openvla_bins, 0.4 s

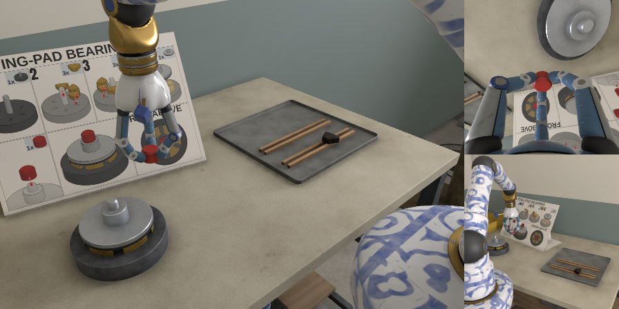R -143 -7 671, 1 84 54, -95 -16 28, 24, tips 0 -18 145, 17 11 145, -19 11 146. Base. Camera 479, -3 -85 -53

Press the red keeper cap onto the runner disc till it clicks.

94 161 77 129 109 116 18 128 128 128 128 128 128 128 128 128 128 128 128
